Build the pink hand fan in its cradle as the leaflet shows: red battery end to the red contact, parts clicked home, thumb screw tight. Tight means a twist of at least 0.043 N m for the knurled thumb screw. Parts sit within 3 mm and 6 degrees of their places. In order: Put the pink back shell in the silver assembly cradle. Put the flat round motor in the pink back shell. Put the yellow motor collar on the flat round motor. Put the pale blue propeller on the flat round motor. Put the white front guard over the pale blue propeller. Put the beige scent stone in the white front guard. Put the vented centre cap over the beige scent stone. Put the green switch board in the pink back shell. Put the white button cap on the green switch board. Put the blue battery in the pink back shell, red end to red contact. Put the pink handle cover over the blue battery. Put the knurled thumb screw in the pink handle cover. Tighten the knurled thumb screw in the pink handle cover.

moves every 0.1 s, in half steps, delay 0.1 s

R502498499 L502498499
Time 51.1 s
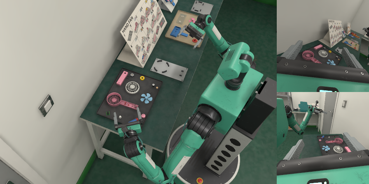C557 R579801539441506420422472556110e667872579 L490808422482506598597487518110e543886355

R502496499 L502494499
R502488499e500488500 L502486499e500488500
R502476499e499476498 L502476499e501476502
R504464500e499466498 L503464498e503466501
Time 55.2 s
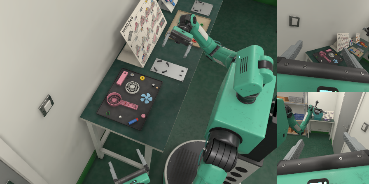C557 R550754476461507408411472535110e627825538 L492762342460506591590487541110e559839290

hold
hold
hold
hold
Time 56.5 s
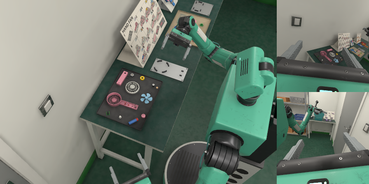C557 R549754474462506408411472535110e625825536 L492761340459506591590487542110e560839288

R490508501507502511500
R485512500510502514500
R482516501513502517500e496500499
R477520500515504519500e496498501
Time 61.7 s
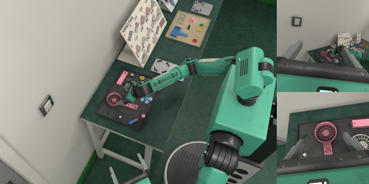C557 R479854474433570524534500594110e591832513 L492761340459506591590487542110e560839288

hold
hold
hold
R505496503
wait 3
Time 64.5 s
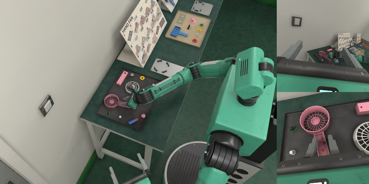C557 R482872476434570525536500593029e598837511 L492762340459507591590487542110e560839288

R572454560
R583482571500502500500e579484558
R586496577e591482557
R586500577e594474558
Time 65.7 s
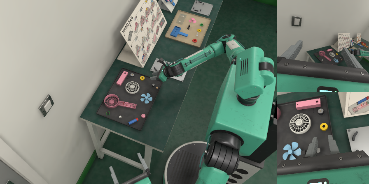C557 R531862520434571526537500593029e650810546 L492761340459506591590487542110e560840288

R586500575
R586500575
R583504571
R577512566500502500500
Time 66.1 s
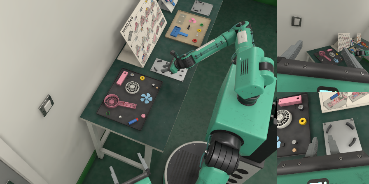C557 R549862536434571527538500593029e666788551 L492761340459506591590487542110e560840288

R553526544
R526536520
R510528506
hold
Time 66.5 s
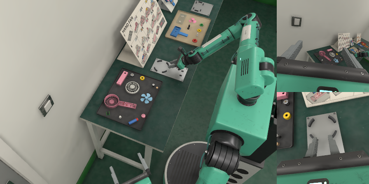C557 R560867546435570527539500592029e671777552 L492761340459506591590487542110e560839288

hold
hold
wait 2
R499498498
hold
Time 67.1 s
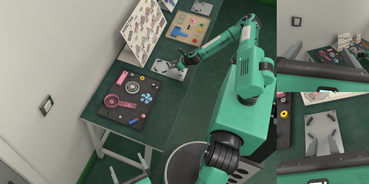C557 R561869547435571528539500592029e671778552 L492761340459507591590487542110e560839288

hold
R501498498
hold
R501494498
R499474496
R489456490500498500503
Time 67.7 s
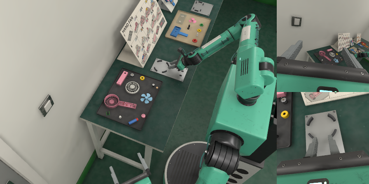C557 R560868546435571527539500592029e671778552 L492761340459507591590487542110e560839288

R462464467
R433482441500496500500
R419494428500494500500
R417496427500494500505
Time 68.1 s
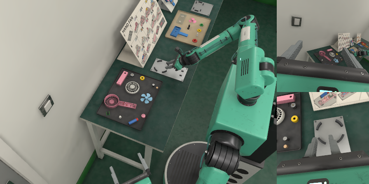C557 R553862539434571526537500593032e668783552 L492761340459506591590487542110e560840288

R418498424501494502500
R419498426501494502503
R419498426
R419498426500496500503
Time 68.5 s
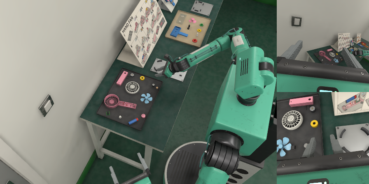C557 R535862524433570523533500594040e655804548 L492761340459507591590487542110e560839288

R419498428500494500500e416574462
R419496428501494502500
R419496428501494502500
R421498428500494500505
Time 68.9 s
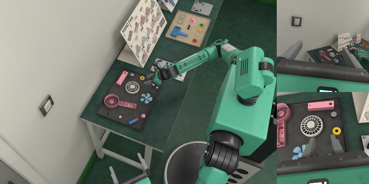C557 R517862508432571521530500596043e637820540 L492761340459507591590487542110e560839288

R419498426500494500500
R419498426501496502503
R421498428501496502500
R421496428500494500500
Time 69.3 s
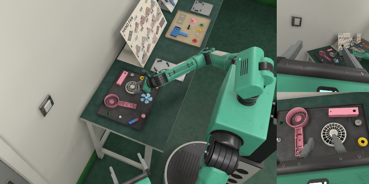C557 R499862493431570518526500597051e617829530 L492761340459507591590487542110e560839288

R422496430498494501500e416516441
R424500433498494501503e422514440
R448516454
R473528476501498502500
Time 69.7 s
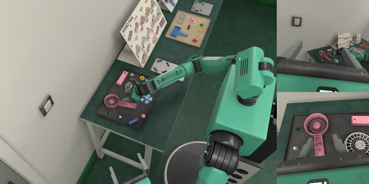C557 R482862477431571515522500598054e599832518 L492761340459506591590487542110e560839288

R494522491
hold
hold
hold
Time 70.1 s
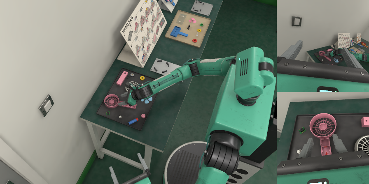C557 R478866474430570515521500598054e596834514 L492761340459506591590487542110e560839288

hold
hold
R503498503
R505498503
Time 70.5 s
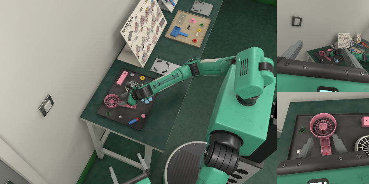C557 R478866474430570515521500598054e596834514 L492761340459506591590487542110e560839288

hold
R502498501
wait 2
R502512501500502500500
R501526502
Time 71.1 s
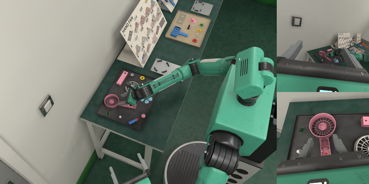C557 R479866474430570515521500598054e596834514 L492761340459506591590487542110e560839288

R501534502500502500500
R501532502
R502528501
R502522501
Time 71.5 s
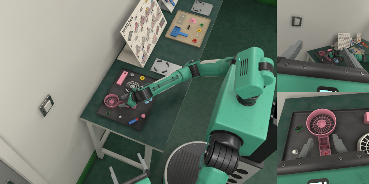C557 R478873475431570516522500597054e597836513 L492761340459506591590487542110e560839288

R502516501
R502508501
hold
hold
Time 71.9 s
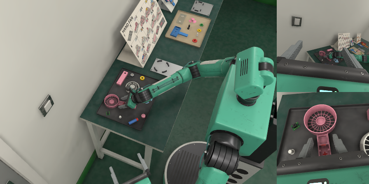C557 R478877475431570516522500597054e597836512 L492761340459506591590487542110e560839288

R504500501500500500474
hold
R502498501
hold
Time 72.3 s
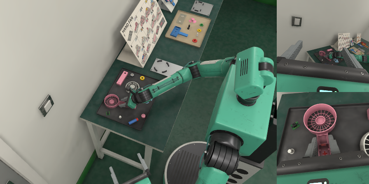C557 R478877475431570516522500597032e598836512 L492761340459506591590487542110e560839288

hold
hold
R502474501
R507448504
R524428519500502500500
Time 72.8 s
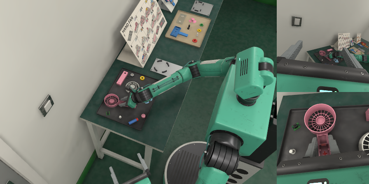C557 R478874475431570516522500597030e597836512 L492761340459506591590487542110e560839288

R543428536500504500500
R562448554500504500500e552486548
R577476566498504501500
R585494571498506501500
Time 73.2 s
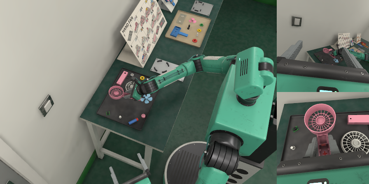C557 R488862483431570518525500597030e603832521 L492761340459506591590487542110e560839288

R587498572500506500500
R585500573500506500500
R583500571500504500500
R584500569500504500500
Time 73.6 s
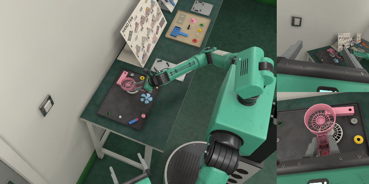C557 R506861499432570520529501596030e622827533 L492761340459506591590487542110e560839288

R585498571500506500500
R585500571500506500500e588450535
R584500569500506500500e587444533
R584500569500506500500e585434531
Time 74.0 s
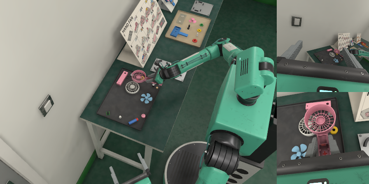C557 R524861514432570523532501595030e641817542 L492761340459506591590487542110e560839288

R582498569
R585498571500504500500
R585498571500506500500
R587500570499506498500
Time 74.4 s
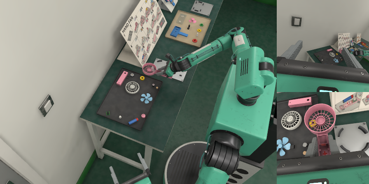C557 R541861529433570525535501594030e659801549 L492761340459506591590487542110e560839288

R584502567499506498500
R574512561
R563526552502504499500
R539536531
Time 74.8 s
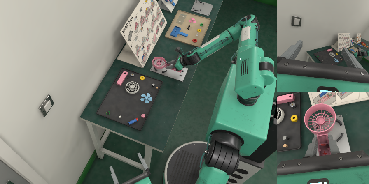C557 R558863543434571527538500592030e670780552 L492761340459506591590487542110e560839288

R518540514500502500500
R507526502
hold
hold
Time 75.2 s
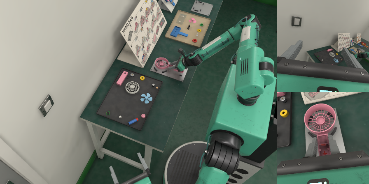C557 R561870546435571528540500592030e671779552 L492761340459507591590487542110e560839288

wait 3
R499498498
R499498496
hold
hold
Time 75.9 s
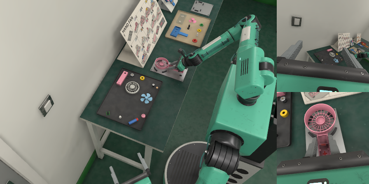C557 R561870546435571528540500592030e671780552 L492761340459507591590487542110e560839288

hold
R504500499
R504504499
R504512499
R502518499
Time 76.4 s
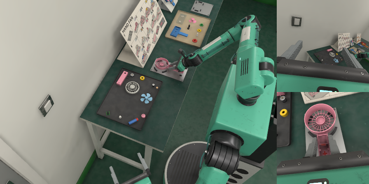C557 R561871545435570528540500592030e671780551 L492761340459507591590487542110e560839288

R502518499
R501516498
R501512498
R502510499
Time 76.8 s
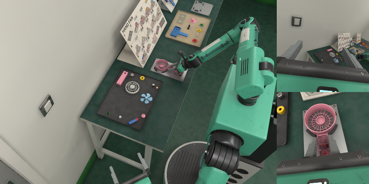C557 R561875545435571528540500592030e671783551 L492761340459507591590487542110e560839288

hold
hold
R501498498
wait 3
R502498499500500500512
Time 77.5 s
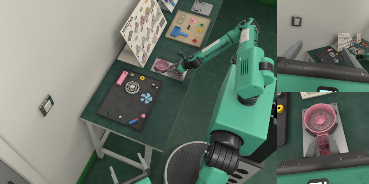C557 R561876545435570528540500592030e671785551 L492761340459507591590487542110e560839288

hold
hold
hold
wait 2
R500474500
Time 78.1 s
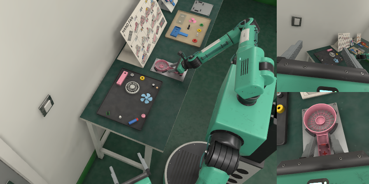C557 R561876545435571528540500592042e671785551 L492761340459507591590487542110e560839288

R493448498
R469432494
R441436489500502500497
R415458485
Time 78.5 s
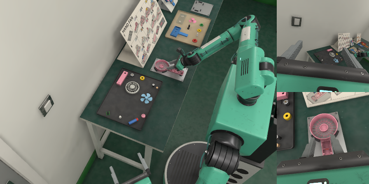C557 R557865545435570528540500592042e671780552 L492761340459506591590487542110e560839288

R402484482500502500500
R396496482501502502500
R394498480502502501500
R394498480502504501500
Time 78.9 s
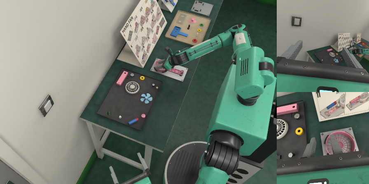C557 R536862541435570529541500591039e660796550 L492761340459507591590487542110e560839288

R395496480501504502497
R395496480
R396498482500502500497
R396498482502504499500
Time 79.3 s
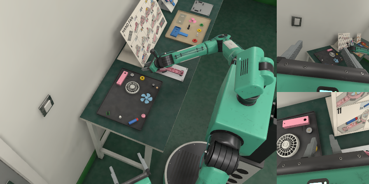C557 R516862537436570530543500590036e640812545 L492761340459507591590487542110e560839288

R404502482
R434516486501502502500
R465526493
R489520499
